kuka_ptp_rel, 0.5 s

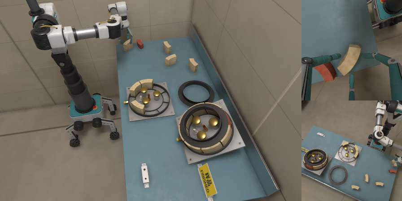R joints 85 -6 -98 86 84 -83 -38, 488 230 78, 0 0 -100, -65 76 1, 69, tips 0 -41 200, 35 21 200, -35 21 200. Torso joints 376. Base. Camera 465 -1252 1086, 8 62 -78, 98 -18 -4

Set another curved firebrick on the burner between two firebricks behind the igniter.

PTP_REL {A1 -1.11, A2 -0.27, A3 -0.80, A4 -0.69, A5 -0.99, A6 0.59, A7 0.09}
GRIP(48.9)
SET_thumb({thumb_x 0.0, thumb_y 7.4, thumb_z 0.0})
SET_index({index_x -6.4, index_y -4.2, index_z 0.1})
SET_middle({middle_x 6.8, middle_y -4.2, middle_z 0.1})
